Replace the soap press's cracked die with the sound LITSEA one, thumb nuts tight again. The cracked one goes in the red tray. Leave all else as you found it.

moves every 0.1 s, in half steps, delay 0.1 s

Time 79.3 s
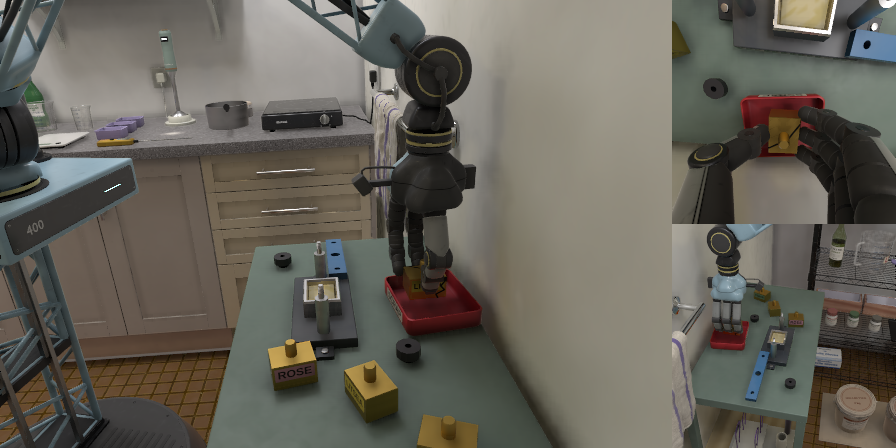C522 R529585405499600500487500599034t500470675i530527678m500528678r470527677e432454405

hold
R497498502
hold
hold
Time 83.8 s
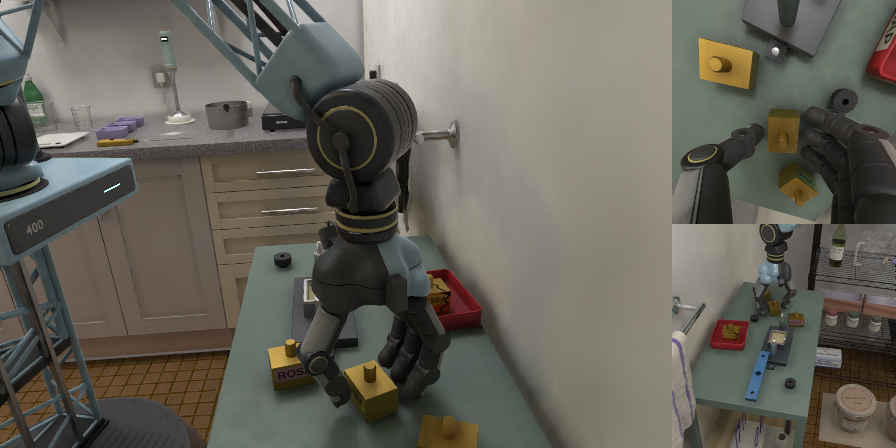C522 R505591358500600500592500540052t500461676i530536678m500536678r470536678e423450398

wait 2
Rt500504500i500496500m500496500r500497500
Rt500507500i500493500m500492500r500493500
Rt500511500i500490500m500489500r500490500
Rt500512500i500489500m500488500r500489500
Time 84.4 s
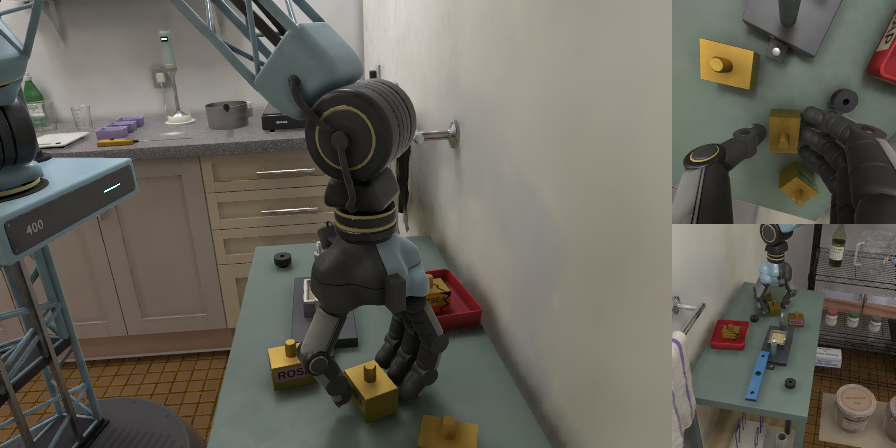C522 R505591358500600500592500540040t500467676i530531678m500530679r470531678e423450398

Rt500512500i500488500m500493500r500488500
R500500500t500506498i500498499m500496498r500498499
Rt500517493i500493497m500491496r500494497
R500502500t500528488i500488495m500485494r500488495
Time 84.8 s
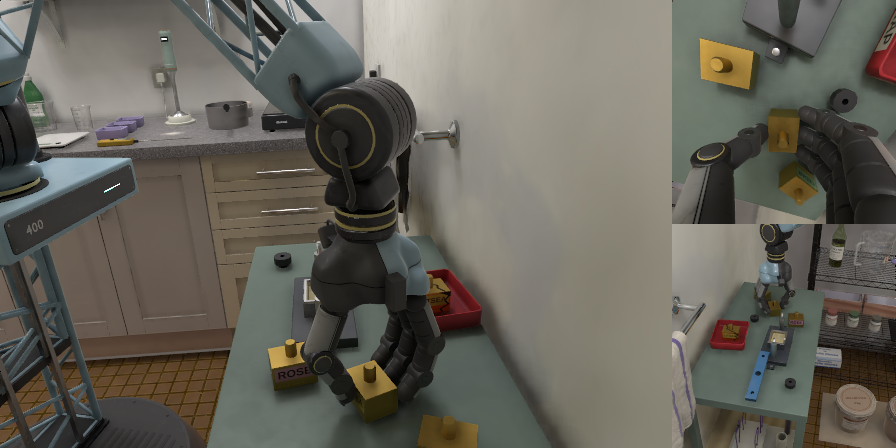C522 R505590358500600500592500540036t500469677i530527679m500528679r470528679e423450398

R500496500t500530487i500485495m500483494r500485495
R501488502t500530487i500484495m500482494r500484495
R500480500
R500472500
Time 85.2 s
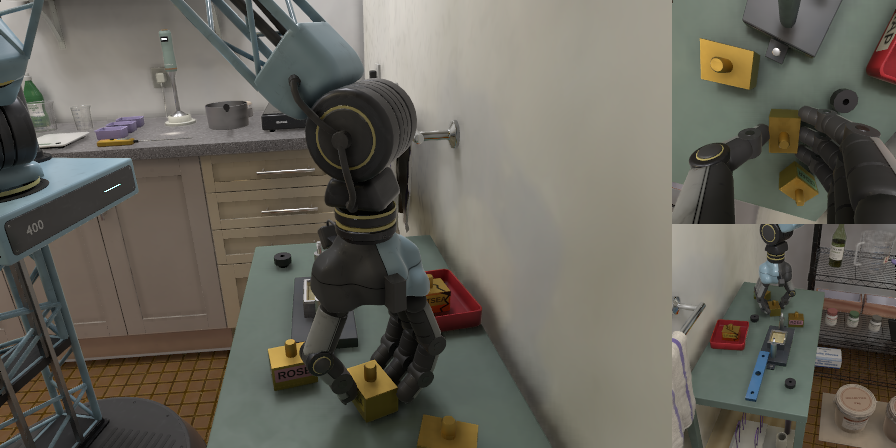C522 R505590358500600500592500540034t500471676i530527678m500528678r470527678e423450398

R500476500
R500482500
hold
hold
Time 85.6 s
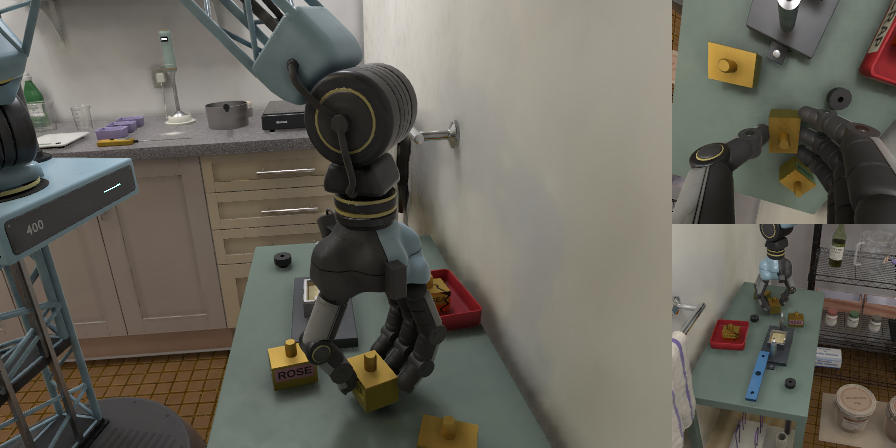C522 R505587358500600500592500540034t500471676i530527678m500528678r470527678e422448398

R500494500
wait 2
R499478503
R498456511500502500500
R488416541500508500500
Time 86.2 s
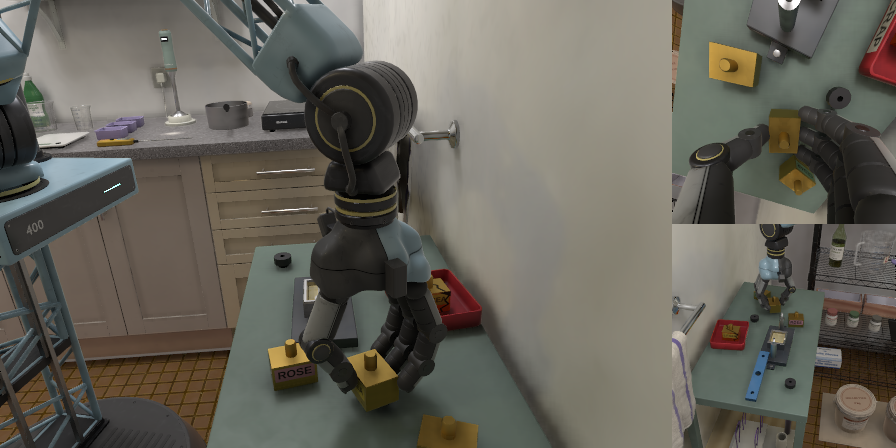C522 R505585358500600500592500540034t500471676i530527678m500528678r470527678e421446400

R474388575500516500500e444428557
R466384607500524500500e435418577
R460406624501528502500
R460448632501528502500
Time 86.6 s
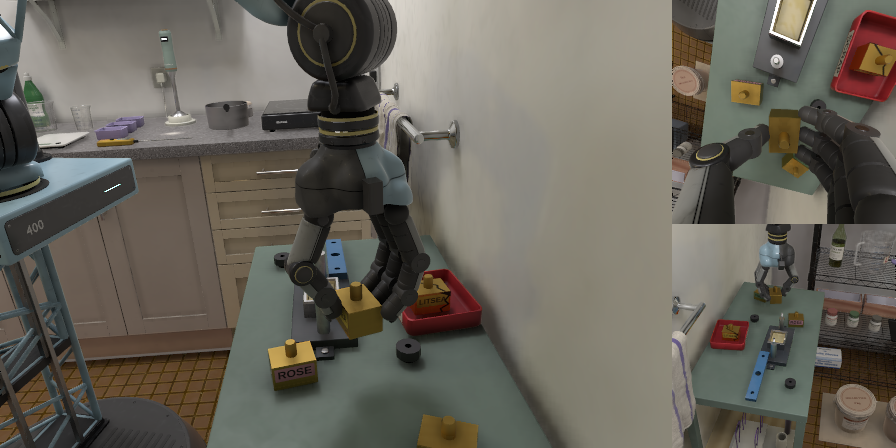C522 R501568370501600499595500531034t500471676i530527678m500528678r470527678e412435409

R459488633501528502500
R461536622503526501500
R466568604503524501500
R476572567501516502500
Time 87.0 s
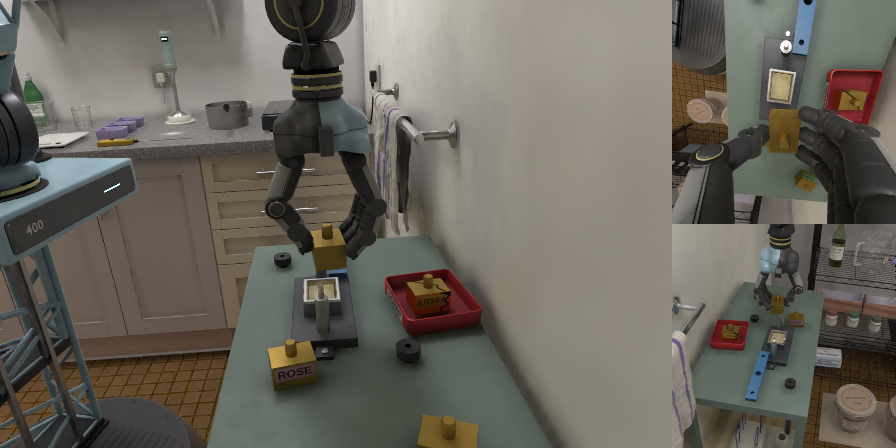C522 R493567399501600500600499510034t500471676i530527678m500528678r470527678e406426425

R488550534
R496520509
R500504500
hold
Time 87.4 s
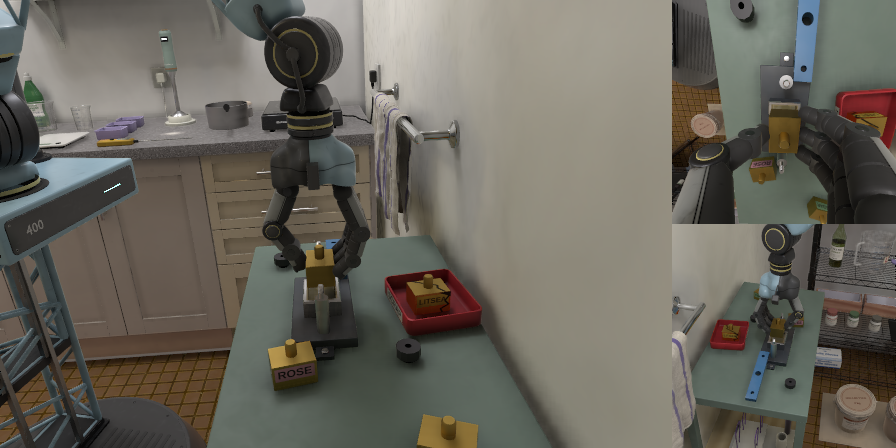C522 R490576406500600500600500505034t500471676i530527678m500528678r470527678e409428426

hold
hold
R498496501
R498500501
R500504500
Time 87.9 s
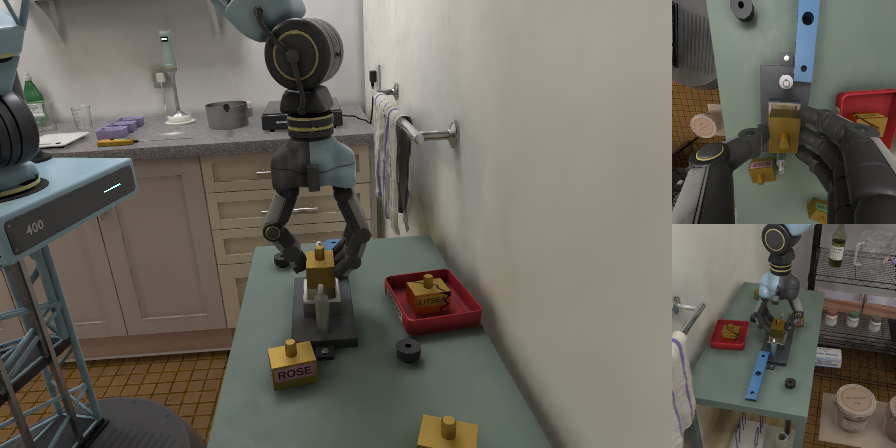C522 R490576406500600500600500505034t500471676i530527678m500528678r470527678e409428426

R499508498500502500500
R500508500
R500508500
R500508500
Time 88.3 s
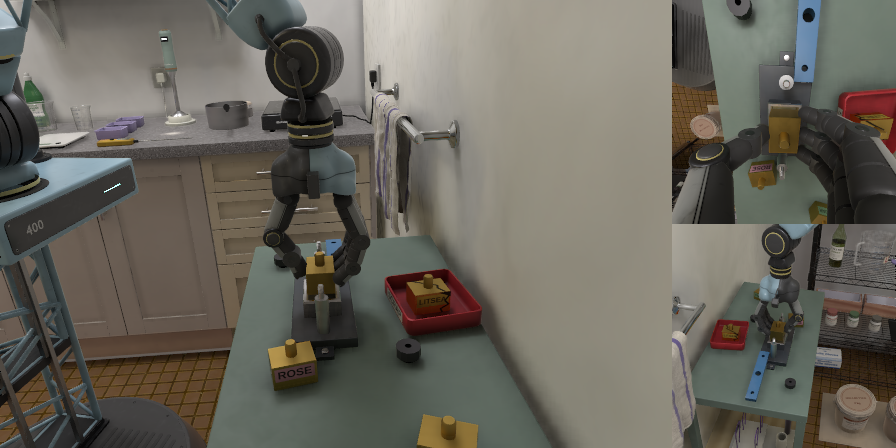C522 R491579406500600500600500504034t500471676i530527678m500528678r470527678e411429426

R499510498
R498510501
R500504500
hold
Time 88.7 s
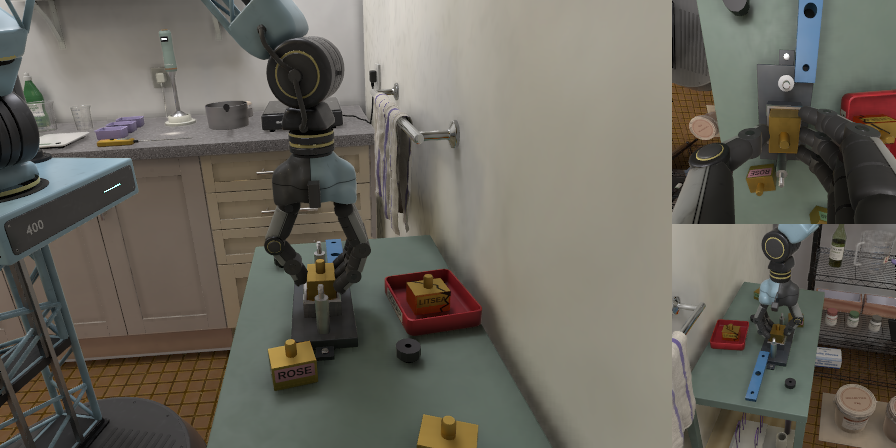C522 R491582406500600500600500504034t500471676i530527678m500528678r470527678e412430425

R500496500
hold
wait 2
R500500500t500515495i500492498m500491498r500492498
Rt500499500i500499500m500499500r500499500
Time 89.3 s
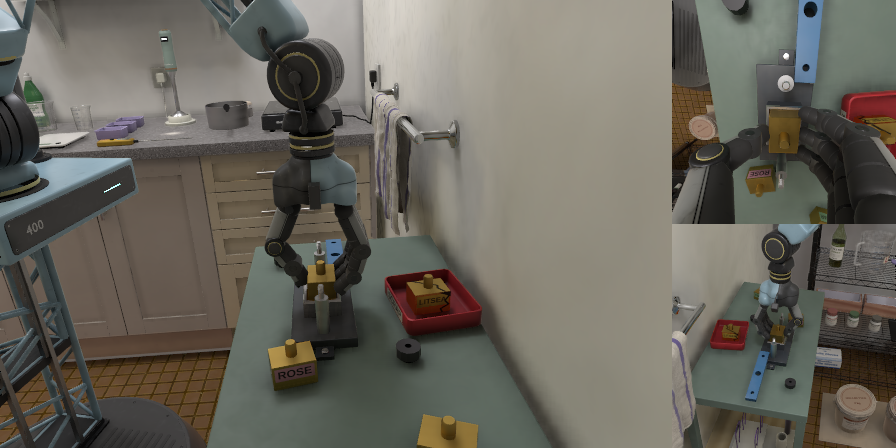C522 R491582405500600500600500504034t500471676i530527678m500528678r470527678e413430425

R498498501500498500500i500501500m500501500r500501500
hold
Rt500501500i500501500m500501500r500501500
R500500500t500500499i500501500m500501500r500501500
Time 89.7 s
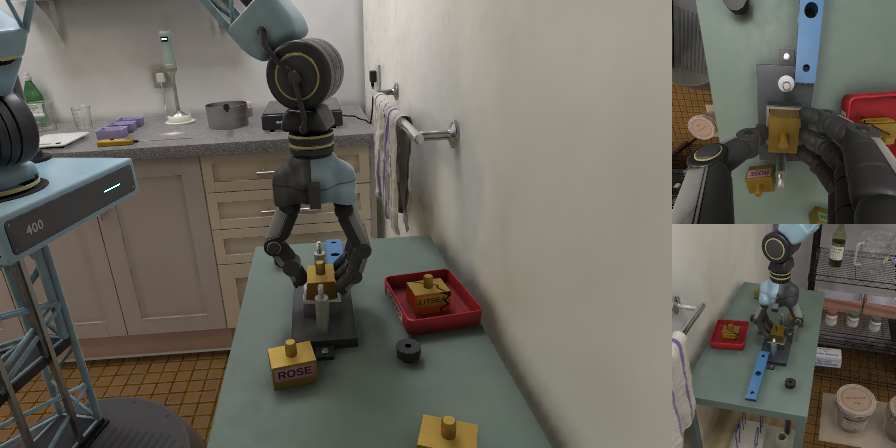C522 R491582406500600500600500505038t500468676i530529678m500530679r470529678e412430425

R500500500500498500500t500496500i500505500m500505500r500505500
R500496500t500494500i500507500m500506500r500507500
R500482504t500495500i500505500m500504500r500505500
R502464518500502500500t500498500i500502500r500502500
R505446553497502499500
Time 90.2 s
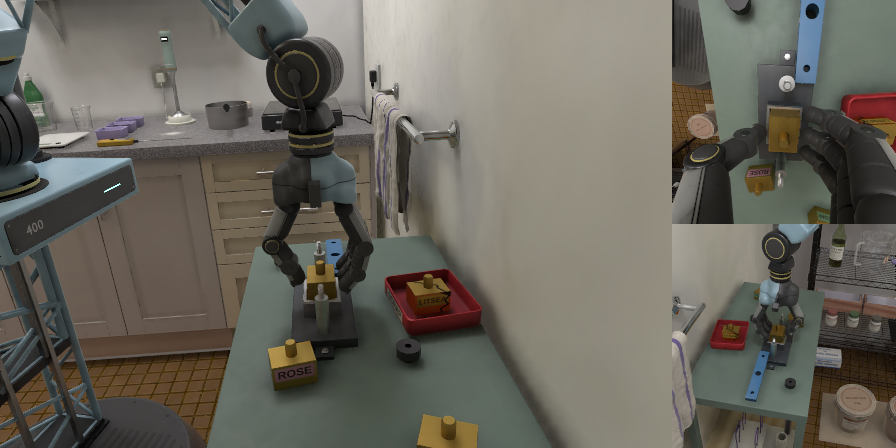C522 R491581406500600500600500506047t500464676i530535678m500535679r470535678e412429425

R510442591493502500500r500499500
R516462622491500501500
R517494631491500501500
R515538625493500500500
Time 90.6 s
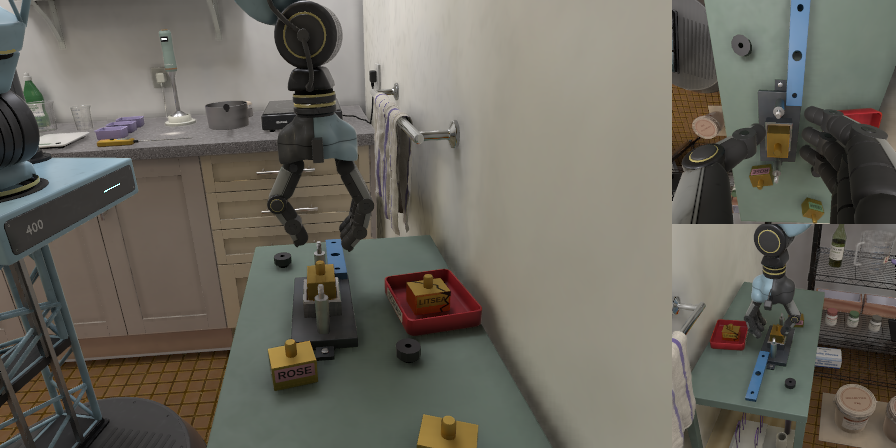C522 R492571422501600496600499504048t500463676i530535678m500535679r470535678e407425436

R513568610493500500500
R507570574496500500500
R504554536
R500526507
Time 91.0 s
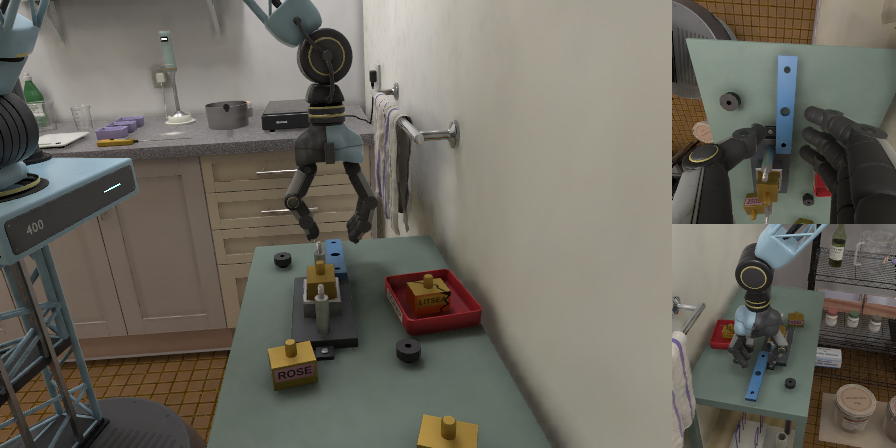C522 R495582443500600491600500504048t500463676i530535678m500535679r470534678e416429447

hold
hold
hold
hold
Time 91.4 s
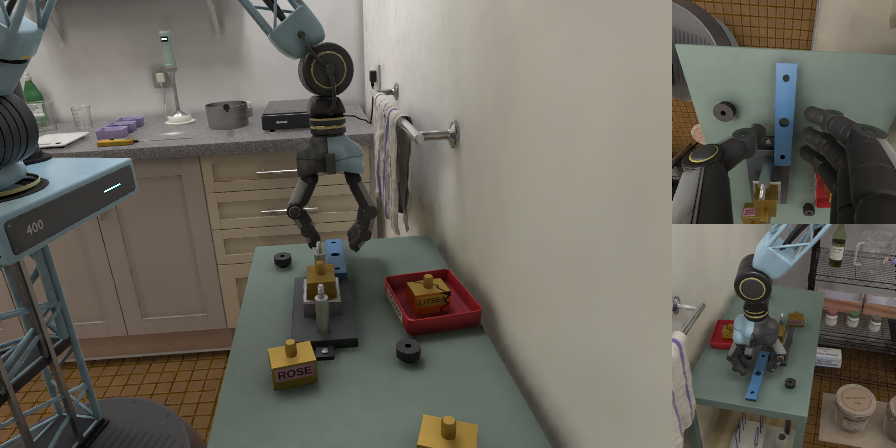C522 R495585445500600491600500504048t500463676i530535678m500535679r470534678e418430447

hold
R500516500t500502500i500497500m500497500r500498500
R500532500500498500500i500498499m500498499r500499499
R500540500t500508498i500495499m500495499r500496499
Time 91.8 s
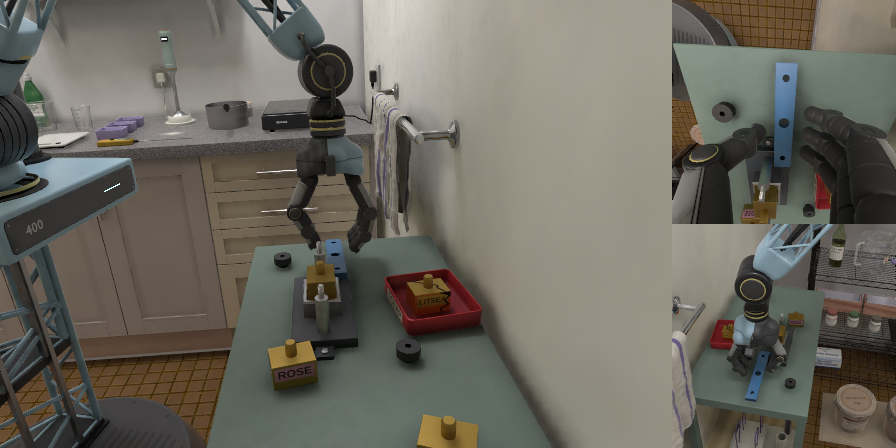C522 R495588445501600491600500505046t500464676i530533678m500533679r470533678e420431447

R500534500t500501500i500499500m500499500r500499500
R499520498t500505499i500497500m500497500r500498500
Rt500499501i500500501m500501500r500500501
hold
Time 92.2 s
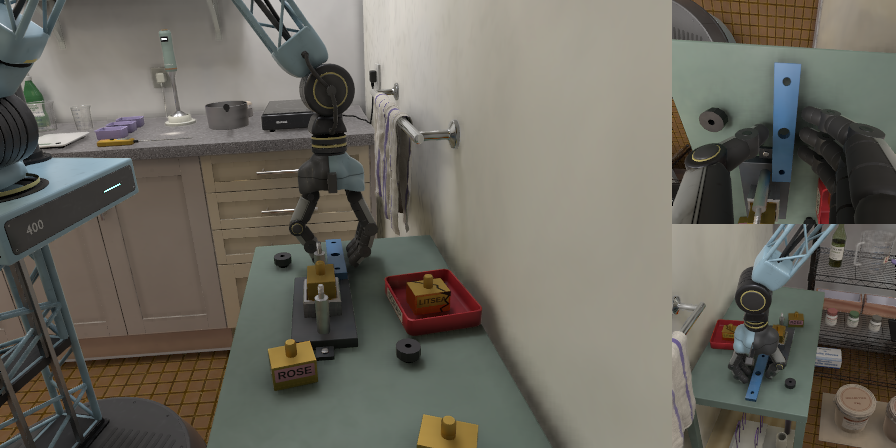C522 R496593444500600491600500505040t500468675i530531678m500531678r470532678e423434447

Ri500501500m500501500
Rt500499500
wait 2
Rt500504500i500496500m500497500r500496500
Rt500507500i500492500m500493500r500492500
R500500500t500510500i500490500m500490500r500490500
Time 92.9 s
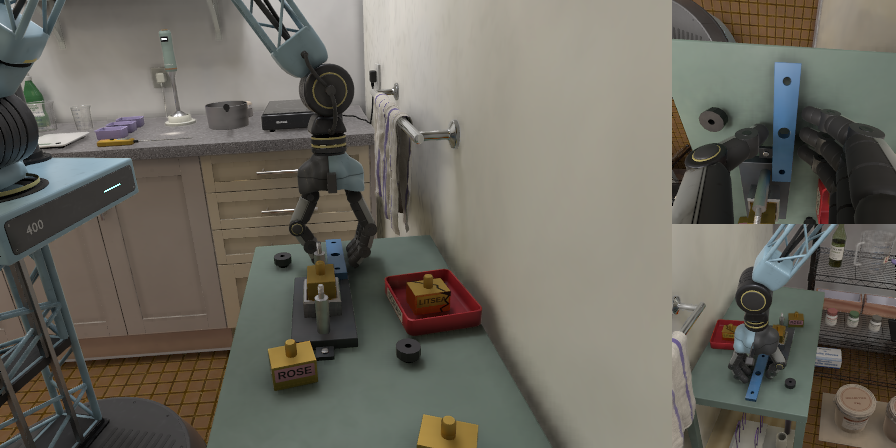C522 R495593444501600491600500505039t500468676i530530678m500531678r470530678e423434447

Rt500505500i500495500m500495500r500494500
Rt500505500i500495500m500495500r500495500
Rt500504498i500498499m500498499r500497499
Rt500513496i500493498m500494498r500493498
Rt500521492i500489496m500491497r500489496
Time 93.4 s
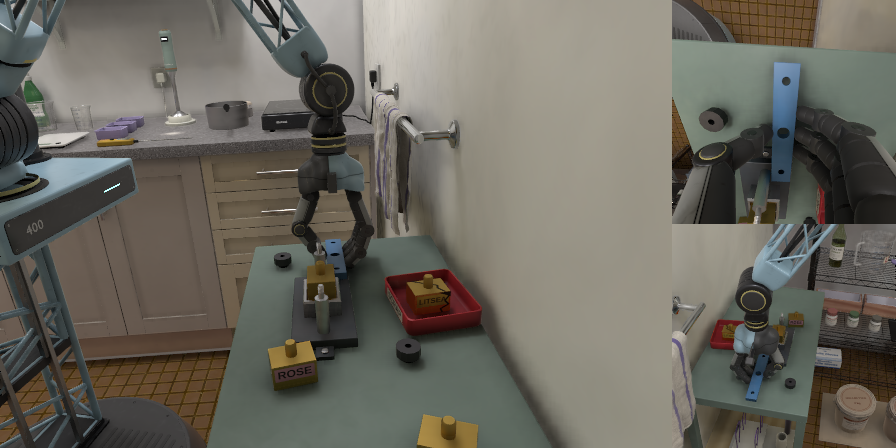C522 R495593444501600491600500505027t500473676i530523678m500524678r470523679e423434447

R500492500t500521492m500490497
R500478500i500488496m500489497r500488496
R501448497
R498410494m500490497
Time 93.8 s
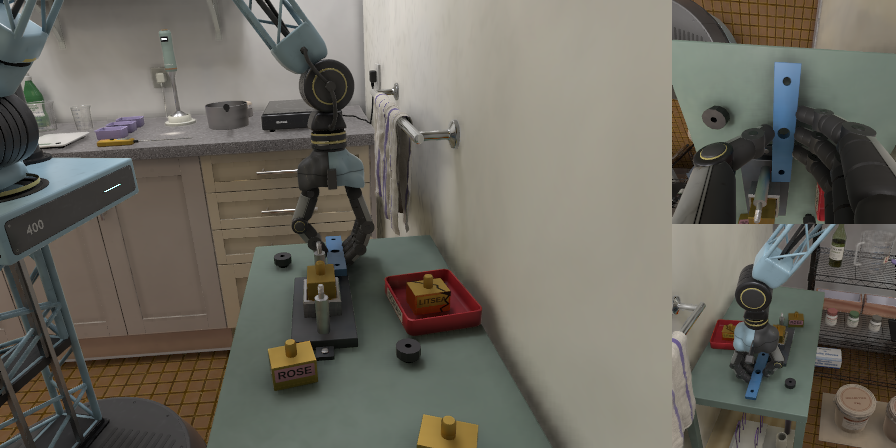C522 R495590444501600491600500505024t500475675i530523678m500523678r470523678e422433447

R496390472502500499500t500519493
R493398436504500500500
R488430399506500501500i500489496r500489496
R486464376508502502500t500518493
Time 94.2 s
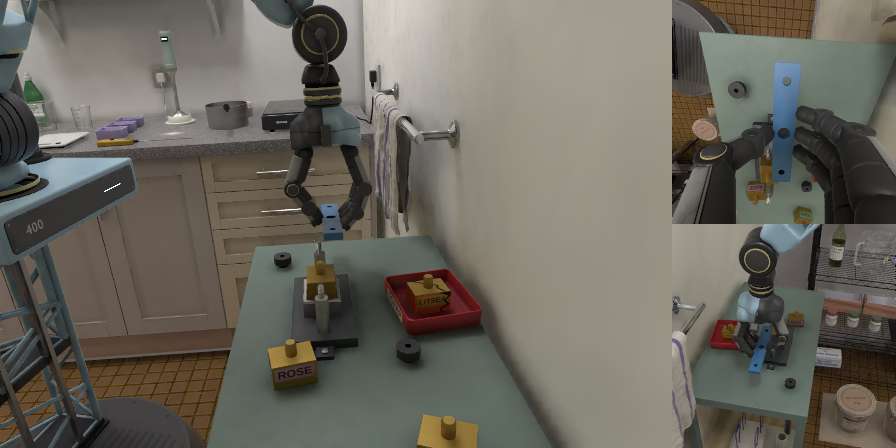C522 R494570436501600493600499505024t500475675i530523678m500523678r470523678e409425444

R484488373508502502500i500489497
R485498375508500502500
R488504399507500500500
R493512436
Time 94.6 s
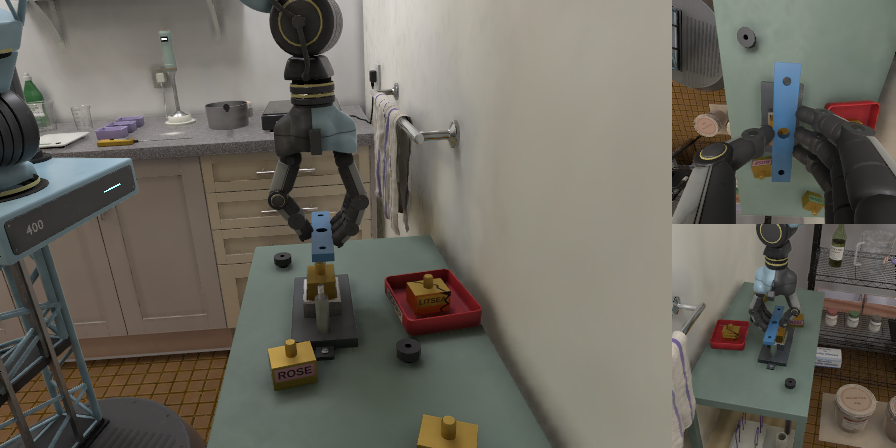C522 R491568411500600499600500505024t500475675i530523678m500523678r470523678e405424433

R496514472
hold
R499500498
hold
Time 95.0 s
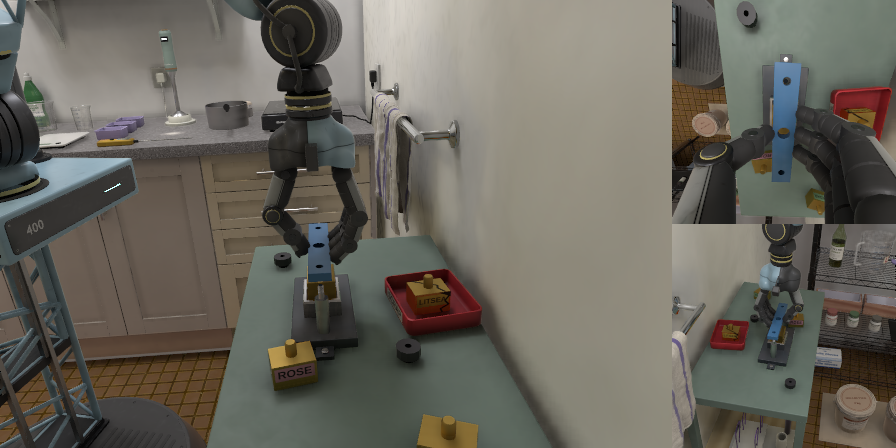C522 R490570405500600500600500505024t500475675i530523678m500523678r470523678e405425428

hold
hold
R500502500
R500506500
R500512500
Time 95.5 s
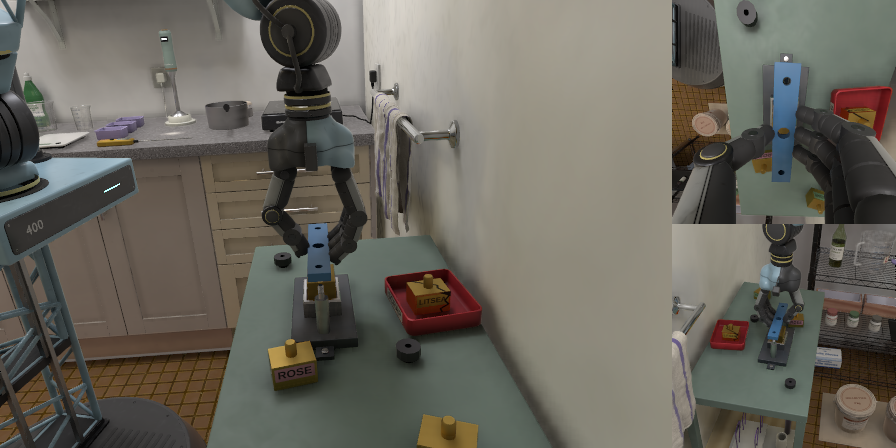C522 R490570405501600500600499505024t500475675i530523678m500523678r470523678e406425428

R500514500
R500516500
R500518500
R500520500
